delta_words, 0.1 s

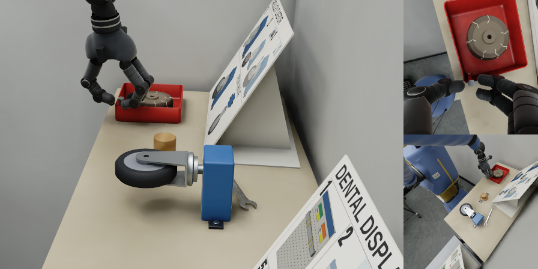R -163 448 1217, 12 98 14, 95 -7 -31, 22, tips 0 -23 159, 15 22 160, -15 22 160. Base. Camera 494, 2 39 92, 100 -4 0

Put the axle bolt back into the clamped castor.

R right 0 close 10t500506500i500495500m500495500
